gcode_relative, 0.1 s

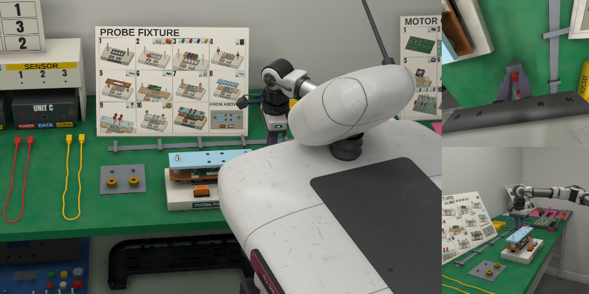R 742 -167 53, 0 0 -100, 97 -26 0, 15. Camera -642 568 1205, 74 -32 -60, -37 -93 3

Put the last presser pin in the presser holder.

G91 G1 X0.0 Y-0.1 Z0.0 A0.0 B0.0 C0.0 S29.8
